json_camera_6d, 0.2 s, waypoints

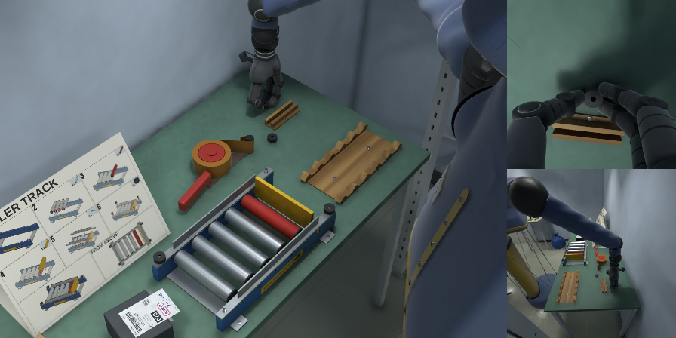R 33 -202 2192, 0 69 72, 59 -58 56, 19, tips 0 -21 176, 15 20 177, -15 21 178. Base. Camera 1460, 1 -70 -72
{"arm": {"position": [0.033, -0.202, 2.192], "rotation": [-0.806, -0.426, 0.410, 0.591, -0.581, 0.559], "gripper": 0.019, "thumb": [0.000, -0.021, 0.176], "index": [0.015, 0.020, 0.177], "middle": [-0.015, 0.021, 0.178]}, "base": [0.000, 0.000, 0.000]}

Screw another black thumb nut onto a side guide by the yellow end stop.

{"arm": {"position": [0.033, -0.205, 2.189], "rotation": [-0.806, -0.426, 0.411, 0.591, -0.581, 0.559], "gripper": 0.004, "thumb": [0.000, -0.008, 0.171], "index": [0.015, 0.011, 0.175], "middle": [-0.015, 0.010, 0.174]}, "base": [0.000, 0.000, 0.000]}
